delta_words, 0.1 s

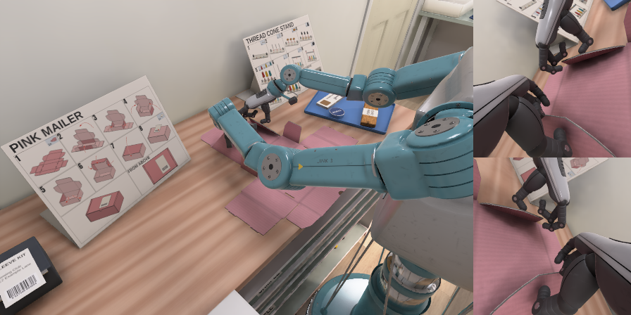R 59 661 955, -10 99 0, -99 -10 -5, 30, tips 18 16 107, 16 77 107, 6 44 74. L -27 660 861, 0 99 10, 4 10 -99, 29, tips 17 -16 107, 16 -77 107, 6 -44 74. Base. Camera 698, 0 65 76, 100 0 0

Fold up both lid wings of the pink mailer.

R left 4 down 24 near 4 tipaway 0 close 1t498499500i500500500m499500500 L right 4 down 25 away 4 tipaway 0 open 1t499501499i500500501m500500501
